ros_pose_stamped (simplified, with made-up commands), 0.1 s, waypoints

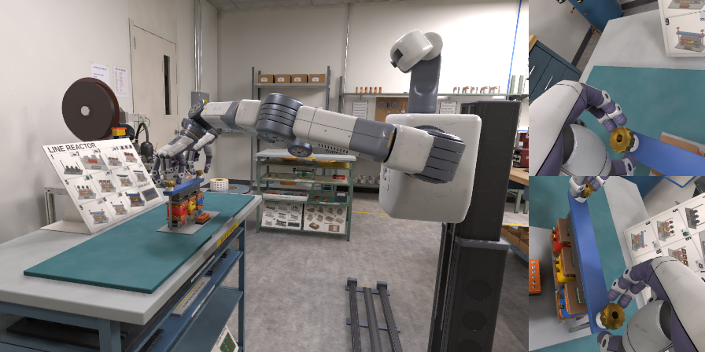R 746 -121 1030, 0 -1 -100, 62 78 0, 35, tips 15 22 124, 24 72 125, 6 72 125, -10 40 66, -21 39 60. L 749 91 1030, 0 0 -100, -69 -73 0, 35, tips 15 -21 124, 24 -71 125, 7 -71 126, -10 -40 66, -21 -39 60. Base. Camera 277 977 1223, 20 -96 -18, -98 -21 2
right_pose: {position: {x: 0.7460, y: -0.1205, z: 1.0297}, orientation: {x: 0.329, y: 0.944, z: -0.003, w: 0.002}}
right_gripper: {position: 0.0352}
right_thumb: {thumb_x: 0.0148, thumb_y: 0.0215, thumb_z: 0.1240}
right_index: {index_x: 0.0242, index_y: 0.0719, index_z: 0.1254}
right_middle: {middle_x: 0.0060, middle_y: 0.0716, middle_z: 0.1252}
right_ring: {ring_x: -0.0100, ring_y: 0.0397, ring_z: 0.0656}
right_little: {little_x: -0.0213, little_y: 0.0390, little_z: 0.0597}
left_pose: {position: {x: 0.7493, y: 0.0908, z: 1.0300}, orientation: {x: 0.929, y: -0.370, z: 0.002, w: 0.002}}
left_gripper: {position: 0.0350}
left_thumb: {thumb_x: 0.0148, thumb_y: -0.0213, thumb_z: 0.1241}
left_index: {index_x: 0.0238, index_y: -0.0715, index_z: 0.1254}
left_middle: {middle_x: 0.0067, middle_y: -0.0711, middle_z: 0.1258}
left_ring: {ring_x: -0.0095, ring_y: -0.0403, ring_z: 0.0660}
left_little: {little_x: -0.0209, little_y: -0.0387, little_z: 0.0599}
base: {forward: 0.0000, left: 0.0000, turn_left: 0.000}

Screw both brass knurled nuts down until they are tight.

right_pose: {position: {x: 0.7457, y: -0.1206, z: 1.0295}, orientation: {x: 0.331, y: 0.944, z: -0.002, w: 0.002}}
right_gripper: {position: 0.0185}
right_thumb: {thumb_x: 0.0148, thumb_y: 0.0309, thumb_z: 0.1239}
right_index: {index_x: 0.0242, index_y: 0.0617, index_z: 0.1253}
right_middle: {middle_x: 0.0060, middle_y: 0.0613, middle_z: 0.1251}
right_ring: {ring_x: -0.0100, ring_y: 0.0397, ring_z: 0.0651}
right_little: {little_x: -0.0207, little_y: 0.0391, little_z: 0.0591}
left_pose: {position: {x: 0.7492, y: 0.0910, z: 1.0301}, orientation: {x: 0.929, y: -0.370, z: 0.002, w: 0.002}}
left_gripper: {position: 0.0182}
left_thumb: {thumb_x: 0.0148, thumb_y: -0.0310, thumb_z: 0.1248}
left_index: {index_x: 0.0237, index_y: -0.0613, index_z: 0.1253}
left_middle: {middle_x: 0.0066, middle_y: -0.0611, middle_z: 0.1256}
left_ring: {ring_x: -0.0095, ring_y: -0.0401, ring_z: 0.0653}
left_little: {little_x: -0.0207, little_y: -0.0386, little_z: 0.0600}
base: {forward: 0.0001, left: 0.0000, turn_left: -0.001}
